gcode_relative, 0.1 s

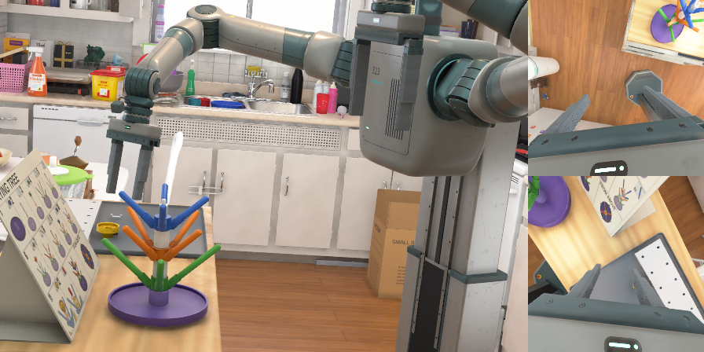R 621 -323 1038, 15 11 -98, 52 -85 -2, 72. L 402 379 1343, 0 0 -100, 0 -100 0, 128. Camera 1136 1488 1519, -43 -88 -22, -90 42 9

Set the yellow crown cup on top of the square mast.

T1 G91 G1 X1.6 Y-21.1 Z-13.6 A0.2 B-0.9 C-3.2 S72.2
